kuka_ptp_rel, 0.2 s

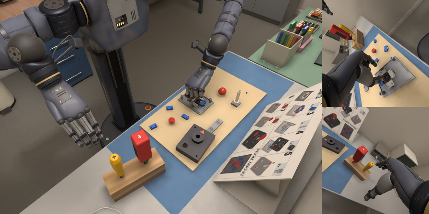R joints 81 95 -64 130 -100 72 -143, 419 -380 1112, 0 0 -100, 100 0 0, 96, tips 15 -12 123, 21 106 124, 4 106 125, -13 107 122, -28 104 102. L joints 77 40 -95 107 91 -44 -38, 461 40 914, 15 -2 -99, 11 99 -1, 20, tips 15 -22 124, 16 -71 125, 7 -44 68, -10 -41 60, -22 -41 54. Torso joints 724. Base. Camera 819 -462 1585, -48 42 -77, 70 71 -5

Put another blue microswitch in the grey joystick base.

R: PTP_REL {A1 0.05, A2 0.07, A3 0.05, A4 0.15, A5 0.02, A6 0.05, A7 0.08}
L: PTP_REL {A1 -0.01, A2 -6.71, A3 0.99, A4 -2.98, A5 7.36, A6 -7.08, A7 -9.11}
L: GRIP(20.8)
L: SET_index({index_x -1.1, index_y -1.2, index_z 0.0})
L: SET_middle({middle_x -1.0, middle_y 0.0, middle_z 4.5})
L: SET_ring({ring_x 0.1, ring_y 0.1, ring_z -0.9})
L: SET_little({little_x 0.8, little_y 2.9, little_z 2.5})
